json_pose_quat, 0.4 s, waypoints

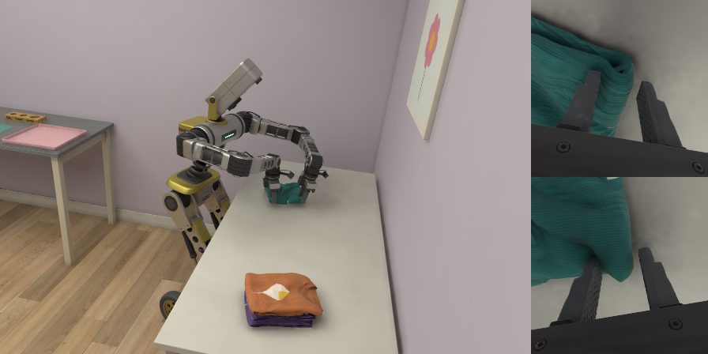R 342 56 813, 0 22 -98, 64 -75 -17, 36. L 451 144 814, -22 4 -97, 64 -75 -18, 36. Base. Camera 1130 -1558 1735, -42 81 -41, 87 49 8
{"right": {"position": [0.342, 0.056, 0.813], "rotation": [0.104, -0.935, -0.336, -0.037], "gripper": 0.036}, "left": {"position": [0.451, 0.144, 0.814], "rotation": [0.060, -0.930, -0.351, 0.095], "gripper": 0.036}, "base": [0.000, 0.000, 0.000]}

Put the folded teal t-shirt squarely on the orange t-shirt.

{"right": {"position": [0.340, 0.058, 0.801]}, "left": {"position": [0.450, 0.144, 0.802], "rotation": [0.059, -0.930, -0.350, 0.094]}}
